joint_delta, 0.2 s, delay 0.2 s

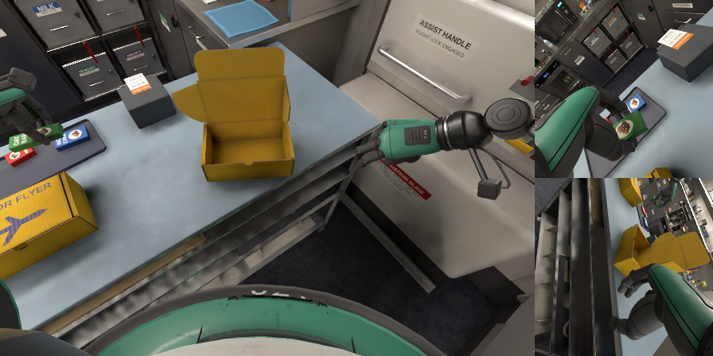R joints 52 74 -71 109 111 -41 -84, 429 -211 107, 34 9 -93, -4 100 9, 39, tips 15 20 124, 24 74 126, 6 74 125, -10 40 66, -22 39 60. L joints -23 66 23 108 44 -63 41, 431 514 147, 3 1 -100, -88 -47 -3, 31, tips 15 -22 124, 23 -68 125, 6 -68 126, -10 -42 56, -22 -41 51. Torso joints 363. Base. Head 4 56. Camera 82 5 557, 54 4 -84, 7 -100 0

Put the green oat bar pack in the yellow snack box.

R501501501501500499501501t500500500i500500500m500500500r500500500l501500500 L558521361644431475607485t501491499i499504499m500504499r500500500l501501500 B500500500
